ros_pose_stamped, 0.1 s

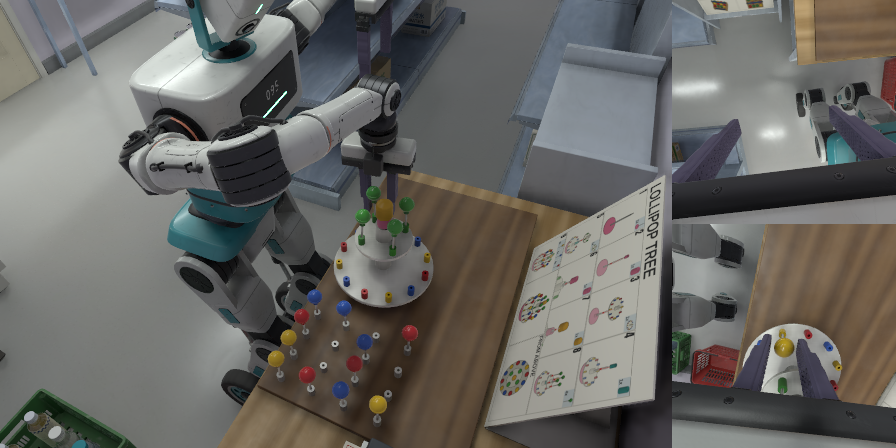R 382 -39 132, 2 0 -100, 100 8 2, 37. L 250 299 259, 0 0 -100, 0 -100 0, 128. Base. Camera 612 -690 823, -31 61 -73, 92 40 -6
right_pose: {position: {x: 0.3825, y: -0.0386, z: 0.1323}, orientation: {x: 0.679, y: 0.734, z: 0.008, w: 0.007}}
right_gripper: {position: 0.0365}
left_pose: {position: {x: 0.2501, y: 0.2995, z: 0.2588}, orientation: {x: 1.000, y: 0.000, z: 0.000, w: 0.000}}
left_gripper: {position: 0.1280}
base: {forward: 0.0000, left: 0.0000, turn_left: 0.000}

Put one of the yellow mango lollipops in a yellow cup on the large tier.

right_pose: {position: {x: 0.3824, y: -0.0385, z: 0.1326}, orientation: {x: 0.679, y: 0.734, z: 0.008, w: 0.006}}
right_gripper: {position: 0.0416}
base: {forward: -0.0002, left: 0.0000, turn_left: 0.000}
